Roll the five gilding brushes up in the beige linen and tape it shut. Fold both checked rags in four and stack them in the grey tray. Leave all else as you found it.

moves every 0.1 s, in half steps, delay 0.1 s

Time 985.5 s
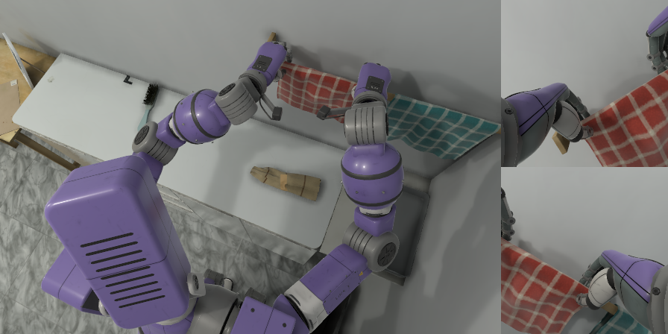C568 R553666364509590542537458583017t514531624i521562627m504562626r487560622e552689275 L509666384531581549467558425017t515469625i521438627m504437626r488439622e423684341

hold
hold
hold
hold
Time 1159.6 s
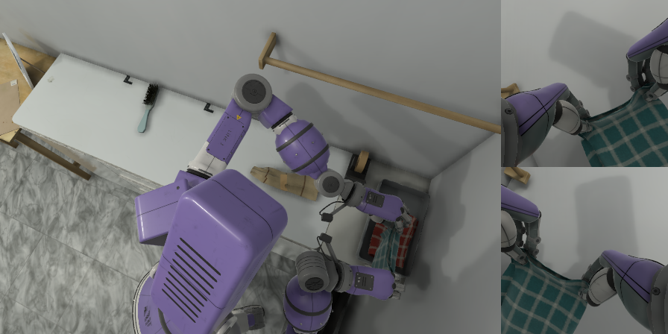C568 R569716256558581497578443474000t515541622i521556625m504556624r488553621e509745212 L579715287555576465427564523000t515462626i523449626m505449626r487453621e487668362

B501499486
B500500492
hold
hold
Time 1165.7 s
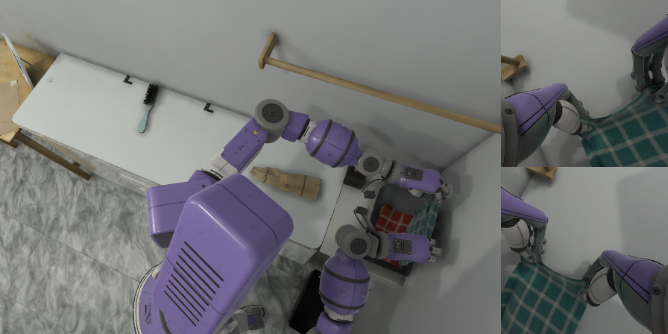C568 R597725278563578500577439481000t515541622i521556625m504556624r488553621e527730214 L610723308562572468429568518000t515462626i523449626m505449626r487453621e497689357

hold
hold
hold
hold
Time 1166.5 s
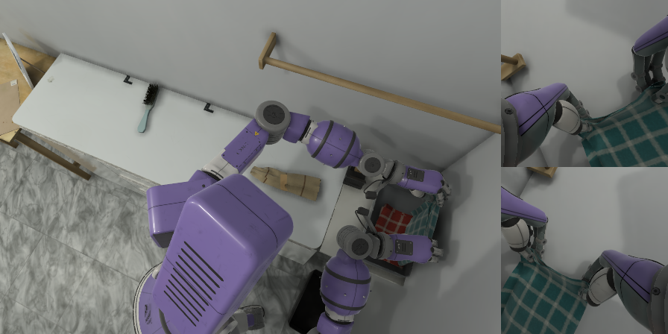C568 R599726277563578500577439481000t515541622i521556625m504556624r488553621e527730214 L612724307562572468429568518000t515462626i523449626m505449626r487453621e499691355

R511516496 L513518494
R506520499 L506520499
R496522501 L496522503
R490520504 L491520506
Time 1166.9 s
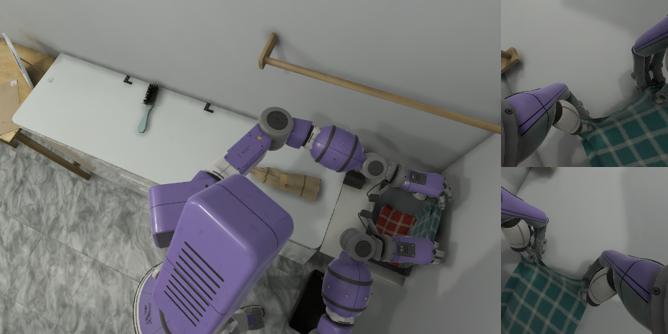C568 R600729276563578500577439481000t515541622i521556625m504556624r488553621e526731213 L614728307561572468429568518000t515462626i523449626m505449626r487453621e500694353

R489518506 L489518506
R487518506 L487518506
R485516507 L485516507
R481514507 L483514507
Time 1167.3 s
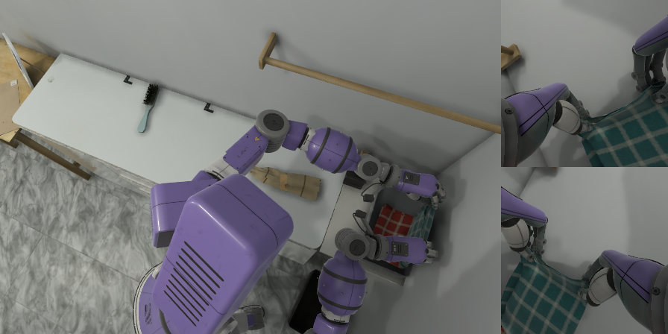C568 R597734278563578500577438481000t515541622i521556625m504556624r488553621e524733213 L611732308562572468429568518000t515462626i523449626m505449626r487453621e497699354

R481514507e494504501 L481514507
R483514507e496504501 L483514507
R485514507 L485516507
R483516507 L483518507
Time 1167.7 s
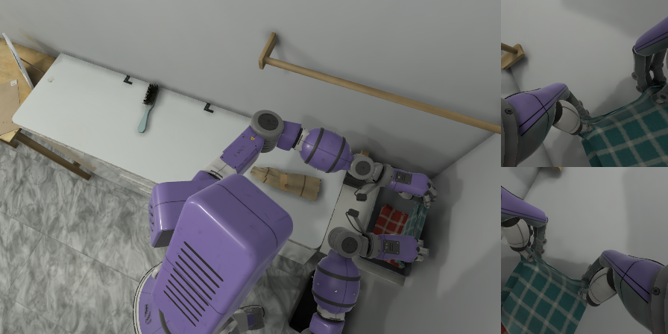C568 R593737279563578500577439481000t515541622i521556625m504556624r488553621e522735214 L607735310561572469429568518000t515462626i523449626m505449626r487453621e493702356

R483514507 L483514509500500502500
R483516507500500502500 L485514507
R485518507 L485516507
R485516507500500502500 L485516507500500502500
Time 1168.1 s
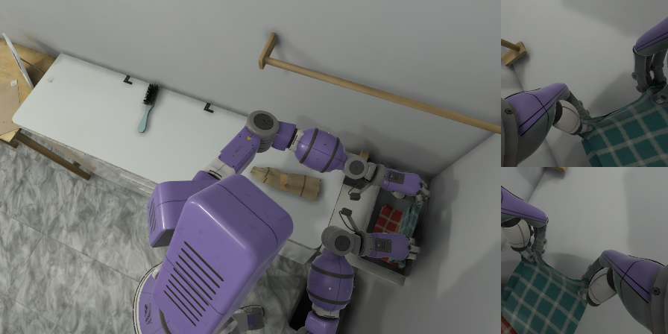C568 R590741281562578501577439481000t515541622i521556625m504556624r488553621e520736214 L603739311561573469428567518000t515462626i523449626m505449626r487453621e489705357

R485516509 L483516509
R485516507500500502500 L485516509
R483516507 L485518507500500502500
R483514507500500502500 L485516507
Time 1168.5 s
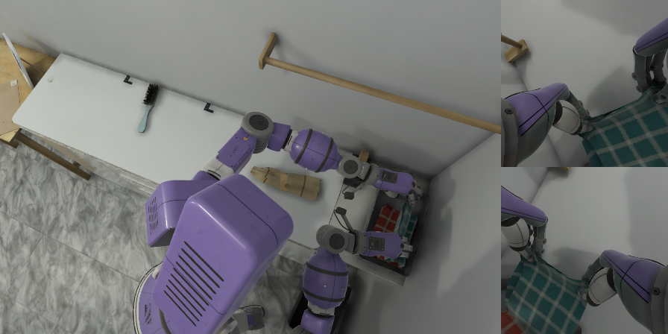C568 R586744283561579501578440481000t515541622i521556625m504556624r488553621e517738215 L600742313560574469427566518000t515462626i523449626m505449626r487453621e486707358

R485516507 L485514507500500502500
R485518507500500502500 L485516507
R485518507501500504500 L485516507501500504500
R487516506501500504500e496502503 L485518507
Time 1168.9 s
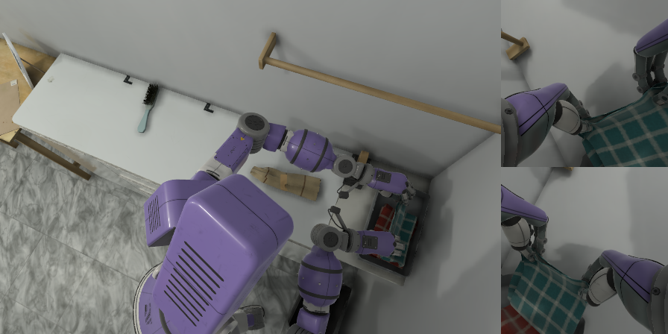C568 R583748284560580501579442481000t515541622i521556625m504556624r488553621e515739216 L596746314558575469426565518000t515462626i523449626m505449626r487453621e483708359

R485516507503500504500e500498502 L485516507503500504500
R485516507503500504500e502498502 L485518507503500504500
R485516507501500504500e504498501 L485516507501500504500
R487516506501500504500e504498501 L485518507501500504500
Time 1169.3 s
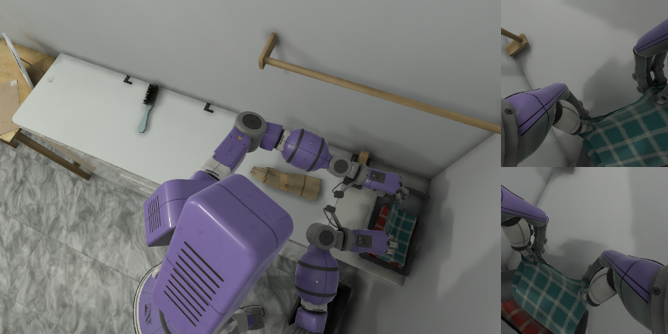C568 R579752286557582502580444480000t515541622i521556625m504556624r488553621e516739216 L593750316556577470424563519000t515462626i523449626m505449626r487453621e481708360

R487516506501500504500e504496501 L487516506501500504500
R487516504501500504500e504496501 L487516506501500504500
R489512504501500504500e504496501 L489514506
R492508503e506496501 L492508503500500502500
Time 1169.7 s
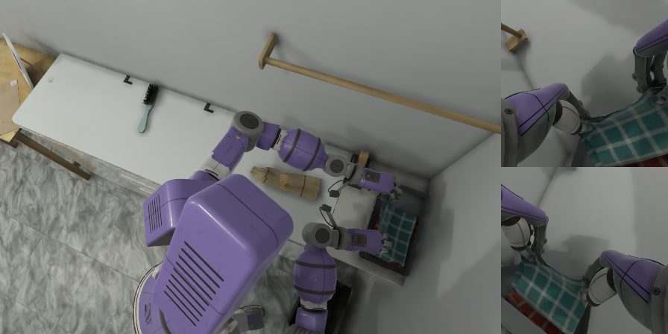C568 R576755287555583503582446479000t515541622i521556625m504556624r488553621e516738217 L590753317554578470423561519000t515462626i523449626m505449626r487453621e479709360

R496506503e504496501 L496504503
R500502500
hold
hold
hold
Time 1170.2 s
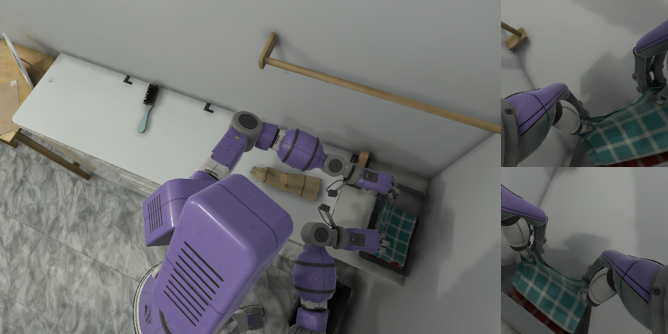C568 R576755287555584503582447479000t515541622i521556625m504556624r488553621e517738217 L589754318554579470423560519000t515462626i523449626m505449626r487453621e478709360

hold
R504502497501500504500 L504502497501500504500
R508506497501502506500 L509506494501502508500
R513508494502502510500 L515510491504502510500
R515512493504502511500 L517514491504502511500
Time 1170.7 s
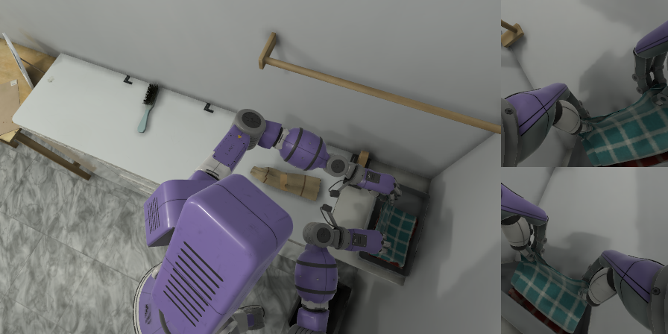C568 R577756287552585503584449478000t515541622i521556625m504556624r488553621e517738217 L591755317551581471421557520000t515462626i523449626m505449626r487453621e481707360

R517512491504502513500 L519514493504502513500
R517514491502502514500 L519514493505502515500
R519512493502502512500 L519512493505502515500
R519512493504502511500 L519514493504502513500
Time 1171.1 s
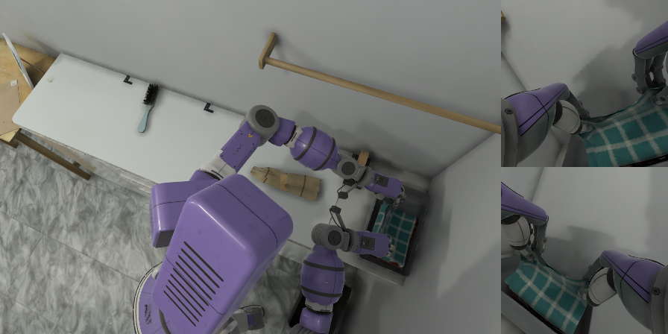C568 R580759285544590504588459476000t515541622i521556625m504556624r488553621e518737216 L594758315542587473415548523000t515462626i523449626m505449626r487453621e490699359

R517512491504502511500 L519514493504502511500
R517514491502502510500 L517514493504502510500
R517514491501502508500 L517514491503502508500
R515514493503502506500 L517514491501502506500
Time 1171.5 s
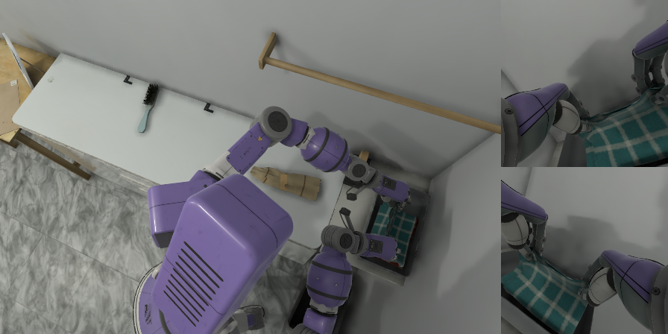C568 R584762283536593505590466474000t515541622i521556625m504556624r488553621e519737216 L598761313534590474412541526000t515462626i523449626m505449626r487453621e498694355

R517514493503502504500 L519514491501502506500
R517514491501502504500 L519516493503502506500
R517514491501502506500 L517516493503502506500
R517514493503502506500 L517516491501502506500
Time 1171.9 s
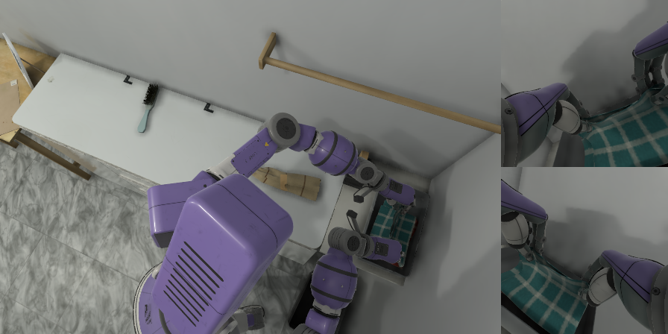C568 R588766281532595506591471472000t515541622i521556625m504556624r488553621e520736216 L602765311529592475411536528000t515462626i523449626m505449626r487453621e505695349

R515514493503502506500 L517516493501502506500e517514479
R515514493501502506500 L517516493503502506500e516516477
R515516491501502506500 L515518493503502506500e518514477
R515514493 L517516493503500504500
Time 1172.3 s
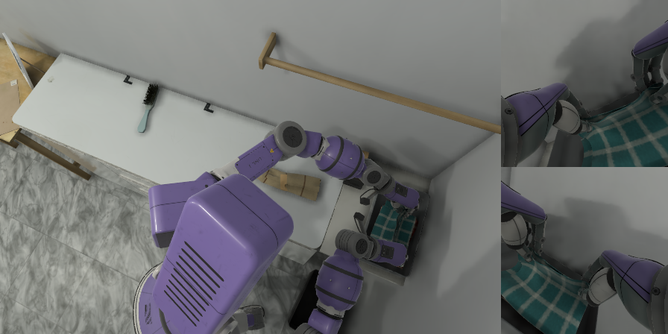C568 R591769280528596507592475470000t515541622i521556625m504556624r488553621e520735216 L606769310525594475410531530000t515462626i523449626m505449626r487453621e509698344

R513518492501500504500 L513520494503500504500
R513516494503502506500 L515516493503500504500
R513518494503502506500 L515520493501502506500
R513518494501502506500i500493498 L515520493501502506500
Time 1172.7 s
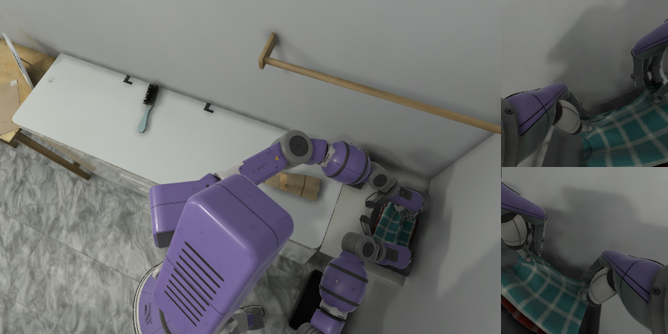C568 R594773278525597508593479469000t515541622i521556625m504556624r488553621e521735216 L609773308521595476409528531000t515462626i523449626m505449626r487453621e512702338

R511520494501500504500 L511520494503500504500
R509518494503500504500e506494497 L511518496503500504500
R508514497t501509497r500499500 L508516497
R506510497500500502500 L504512497
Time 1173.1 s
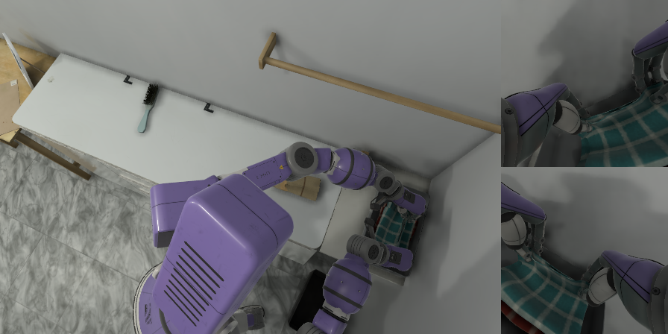C568 R596777277522597509593482468000t515541622i521556625m504556624r488553621e522734216 L611777307518596477408525532000t515462626i523449626m505449626r487453621e515704333

R502508500 L502508500
hold
Ri499493497
L500500500500500502500
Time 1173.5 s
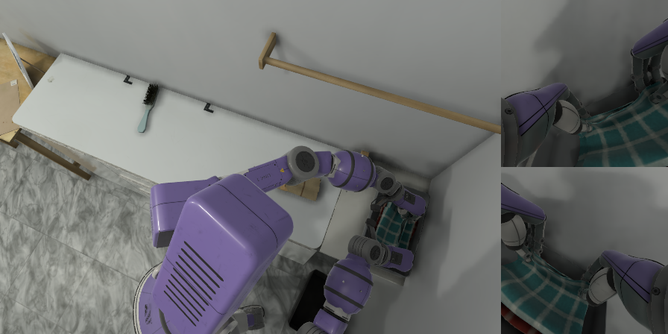C568 R597778277521597509593483468000t515541623i521556625m504556624r488552621e522734217 L611778307518596477408525532000t515462626i523449626m505449626r487453621e515706330

hold
L500500500
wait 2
Rt501507498i500494498r500501500 Lt501483494i498510496m500504498r500498501
Rt501499500i500500499m500503500r499506501 Lt501494497i498501499m499496499r500491501
R500498500t500490501i500507500m500508501r500512500 Lt500506498i499489500m499488499r500487501
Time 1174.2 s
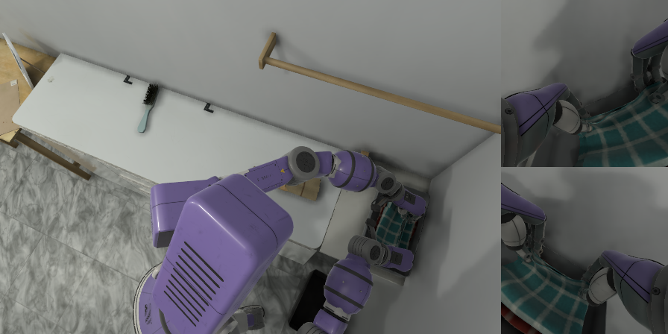C568 R597778277521597509593483468001t515541623i521556625m504557624r488554622e522734217 L611778307517596478408524532000t515462625i522448626m504448626r487450622e516706330

Rt500487502i500509501m500509501r500511500 Lt500511499i499488500m500487500r500487500
Rt499488502i500509501r500509500 Lt501513500i499485499m500489500r501492499
Rt500494501i500504500r500504500 Lt500507500i500493499r500493500
Rt500498500i500501500 Lt500502500i500497500m500498500r500495500
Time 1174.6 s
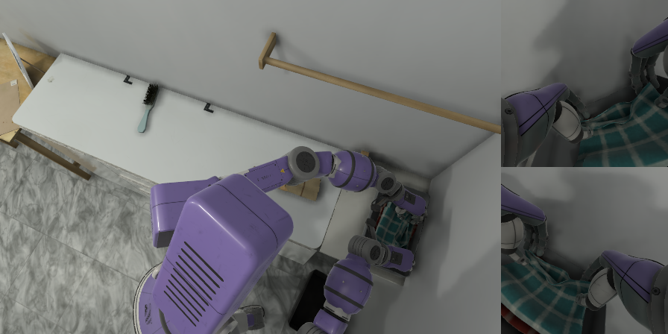C568 R597778277521597509593483468022t515529625i521565625m504565625r487565622e522734217 L611778307517596478408524532022t515472624i521435625m504435625r488438621e516706330

hold
L502498500
R502498500
R506496497 L506496497
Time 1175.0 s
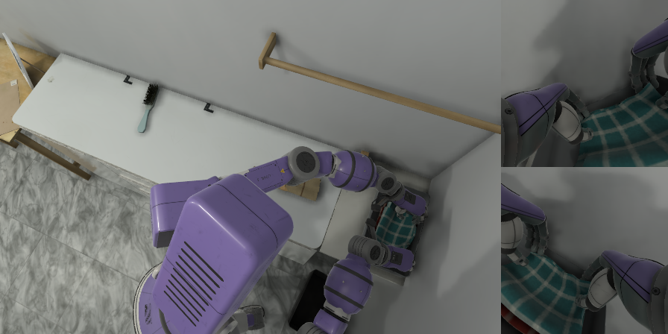C568 R597778277521597509593483468023t515528624i521566626m504566625r488566622e522734217 L612778307517596478408524532024t515473624i521434626m504434625r487434622e516706330

R508494497 L508494497
R510494496 L509492494
R508492497 L508492497
R506492497 L506492497
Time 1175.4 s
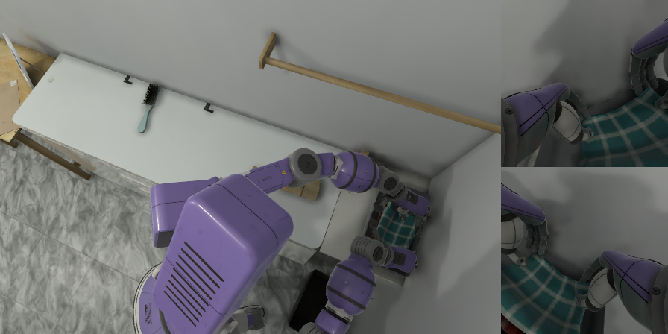C568 R599776276521597509593483468023t515528624i521566626m504566625r488566622e523733216 L613776306517596477408524532024t515473624i521434626m504434625r487434622e517705328

hold
hold
hold
hold
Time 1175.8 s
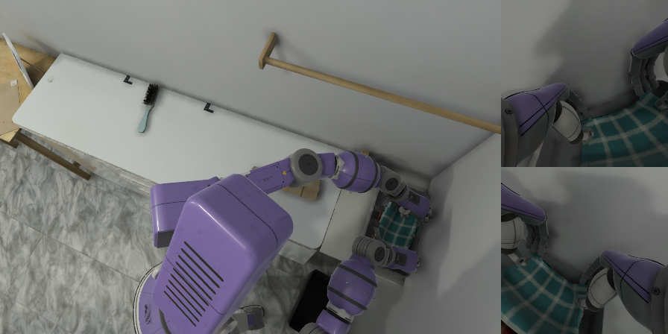C568 R599776276521597509593483468023t515528624i521566626m504566625r488566622e523733216 L614776306517596478408524532024t515473624i521434626m504434625r487434622e517705328

hold
R500496500500500498500 L498496502500500498500
R500492500499500494500 L496492503499500496500
R498486500497500492500 L496484503499500494500
R496482501497500492500 L494482501497500494500
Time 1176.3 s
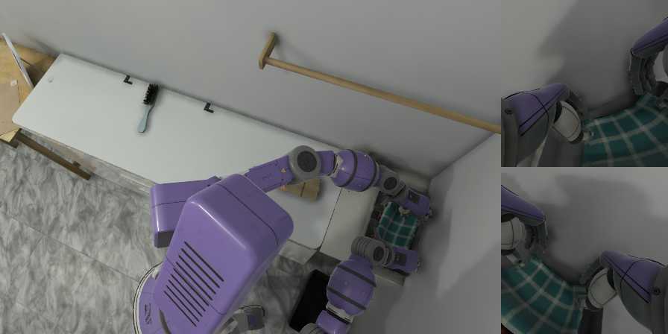C568 R599774276524597509593480468023t515528624i521566626m504566625r488566622e523733216 L613774306519596477409526532024t515473624i521434626m504434625r487434622e516704330

R496478501496500490500 L494480503497498492500
R496480501496498489500 L494480503496498490500
R496480503496498489500 L494478503496498490500
R496482503497498492500 L494480501497498492500
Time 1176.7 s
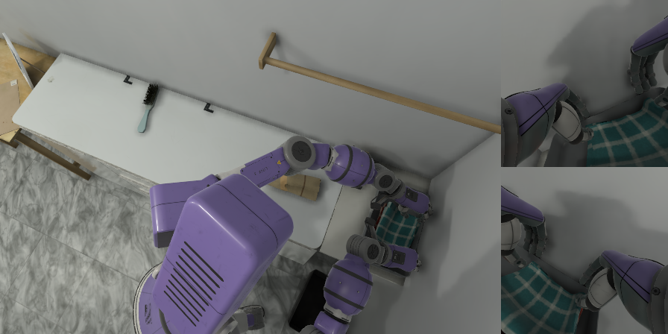C568 R598770276531595506591472470023t515528624i521566626m504566625r488566622e523734215 L612770307525594476410532530024t515473624i521434626m504434625r487434622e513702336

R498484502499498494500 L496482501
R498488500499500494500 L498488500499500496500
hold
L498500500
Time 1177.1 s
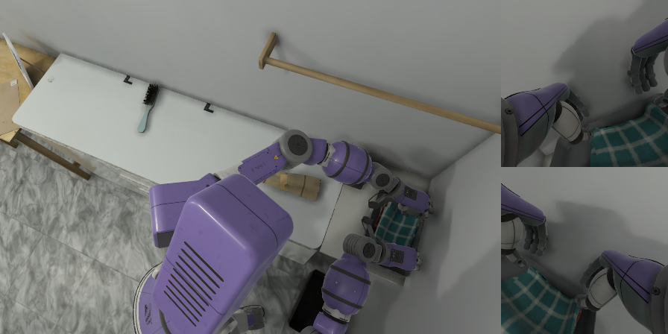C568 R598766277536593505590467471023t515528624i521566626m504566625r488566622e523734214 L612766307529592475411536529024t515473624i521434626m504434625r487434622e511700340

hold
hold
R496488501500498498500 L498488500498498498500
R488476502497496494500 L492476501497496494500
